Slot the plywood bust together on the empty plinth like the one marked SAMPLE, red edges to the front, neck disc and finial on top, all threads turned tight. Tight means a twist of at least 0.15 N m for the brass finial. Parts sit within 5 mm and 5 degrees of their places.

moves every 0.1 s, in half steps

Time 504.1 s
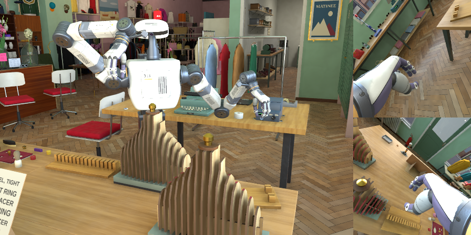C515 R437548579500600499458499409044t515517624i524576625m506576625r490540566l479539560e369505630 L612615662500600500436500577023t515472624i523434626m506434625r490460566l478461560e571623734

hold
hold
hold
hold
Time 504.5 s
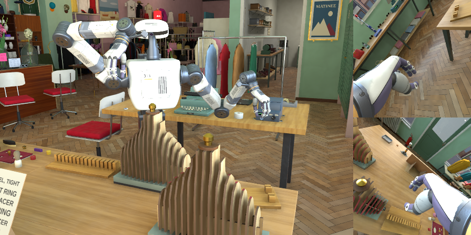C515 R437548579500600499457499410044t515517624i524576625m506576625r490540566l479539560e369505630 L612615662500600500436500577023t515472624i523434626m506434625r490460566l478461560e571623734

hold
hold
hold
hold
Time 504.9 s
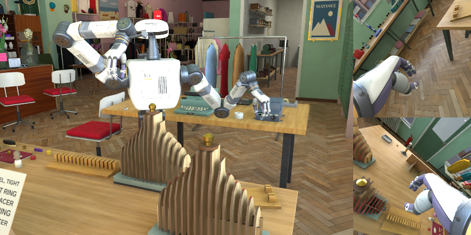C515 R437548579500600499457499410044t515517624i524576625m506576625r490540566l479539560e369505630 L612615662500600500436500577023t515472624i523434626m506434625r490460566l478461560e571623734

done
